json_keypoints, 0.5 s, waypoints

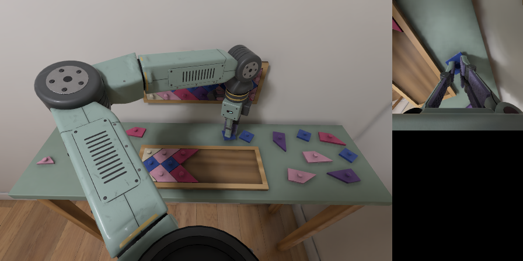R 669 -98 37, 0 0 -100, 91 -42 0, 10. Base. Camera 235 2 510, 67 2 -74, 3 -100 0
{"arm": {"points": [668.9, -98.4, 157.0, 655.3, -92.0, 37.0, 682.7, -104.8, 37.0]}, "base": [0.0, 0.0, 0.000]}

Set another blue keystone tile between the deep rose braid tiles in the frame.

{"arm": {"points": [617.9, -46.1, 197.7, 611.3, -39.0, 77.7, 625.0, -53.7, 77.8]}}
